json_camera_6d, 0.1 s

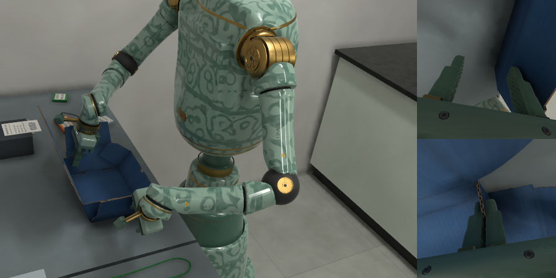R -419 72 1494, -39 83 40, -38 -55 75, 2. L -192 213 1287, -37 33 87, -28 -93 23, 55. Base. Camera 945, 12 -84 -52
{"right": {"position": [-0.419, 0.072, 1.494], "rotation": [-0.838, -0.139, -0.528, -0.380, -0.546, 0.747], "gripper": 0.002}, "left": {"position": [-0.192, 0.213, 1.287], "rotation": [-0.885, 0.153, -0.440, -0.277, -0.933, 0.231], "gripper": 0.055}, "base": [0.000, 0.000, 0.000]}

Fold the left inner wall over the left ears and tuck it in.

{"right": {"position": [-0.409, 0.076, 1.501], "rotation": [-0.761, -0.322, -0.563, -0.336, -0.547, 0.767], "gripper": 0.000}, "left": {"position": [-0.194, 0.205, 1.290], "rotation": [-0.884, 0.148, -0.443, -0.275, -0.932, 0.238], "gripper": 0.055}, "base": [0.000, 0.000, 0.000]}
